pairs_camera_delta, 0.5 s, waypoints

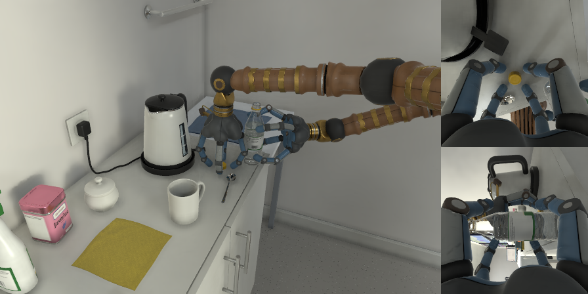R 114 -37 1081, -98 7 -18, 12 97 -23, 122, tips 0 -71 179, 70 0 179, 0 70 179, -70 0 179. L 3 52 1088, -3 86 51, 12 -50 86, 57, tips 0 39 178, 38 0 178, 0 -38 178, -38 0 178. Camera 619, 3 -86 -51

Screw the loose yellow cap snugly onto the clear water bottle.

R: position x=+0 y=+0 z=+0 grip=-17 thumb thumb_x=+0 thumb_y=+9 thumb_z=+0 index index_x=-9 index_y=+0 index_z=+0 middle middle_x=+0 middle_y=-9 middle_z=+0 ring ring_x=+9 ring_y=+0 ring_z=+0 | L: position x=+1 y=+2 z=+1 grip=+4 thumb thumb_x=+0 thumb_y=+1 thumb_z=+0 index index_x=+2 index_y=+0 index_z=+1 middle middle_x=+0 middle_y=-2 middle_z=+1 ring ring_x=-4 ring_y=+0 ring_z=+1
